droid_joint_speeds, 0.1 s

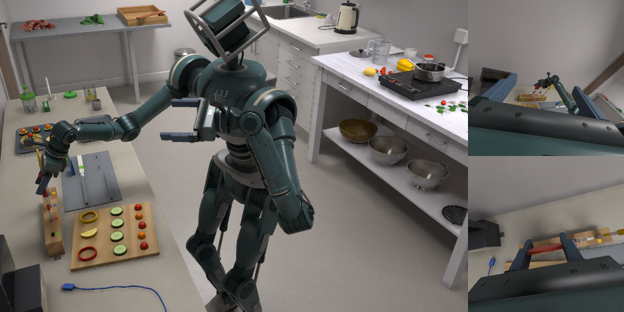R joints 51 18 -31 78 17 -90 38, 653 -231 1004, 52 -14 -84, -27 -96 0, 53. L joints 32 47 18 138 -91 69 27, 386 198 1331, 67 -74 -7, -69 -65 32, 110. Torso joints 466. Base. Camera 870 1055 1804, -54 -67 -51, -78 63 0

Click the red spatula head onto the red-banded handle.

[-0.06, 0.00, -0.01, -0.07, 0.00, 0.08, -0.01, 0.64, 0.02, 0.00, -0.04, -0.01, -0.02, -0.01, 0.00, 0.00, -0.001, 0.000, 0.000, 0.00]
